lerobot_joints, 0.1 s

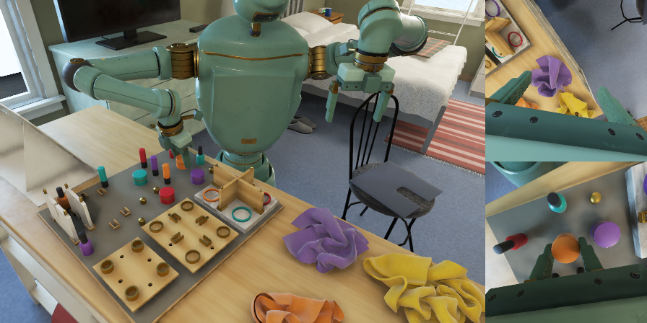R joints 107 68 -97 134 -111 97 -94, 373 -237 55, -14 16 -98, 77 63 0, 41. L joints 138 33 -99 83 163 -129 97, 542 188 294, 0 0 -100, 0 100 0, 110. Torso joints 200. Camera 1190 -161 634, -81 11 -58, 10 99 5
{"right_j1.pos": 107.5, "right_j2.pos": 68.0, "right_j3.pos": -96.9, "right_j4.pos": 133.6, "right_j5.pos": -110.9, "right_j6.pos": 97.2, "right_j7.pos": -94.4, "right_grip.pos": 37, "left_j1.pos": 138.5, "left_j2.pos": 33.0, "left_j3.pos": -99.2, "left_j4.pos": 83.0, "left_j5.pos": 163.1, "left_j6.pos": -128.7, "left_j7.pos": 97.0, "left_grip.pos": 100, "t1.pos": 200.0}

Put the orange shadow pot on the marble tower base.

{"right_j1.pos": 110.3, "right_j2.pos": 65.7, "right_j3.pos": -94.2, "right_j4.pos": 131.3, "right_j5.pos": -108.2, "right_j6.pos": 100.5, "right_j7.pos": -92.9, "right_grip.pos": 28, "left_j1.pos": 138.4, "left_j2.pos": 33.0, "left_j3.pos": -99.2, "left_j4.pos": 83.0, "left_j5.pos": 163.0, "left_j6.pos": -128.7, "left_j7.pos": 97.0, "left_grip.pos": 100, "t1.pos": 200.0}
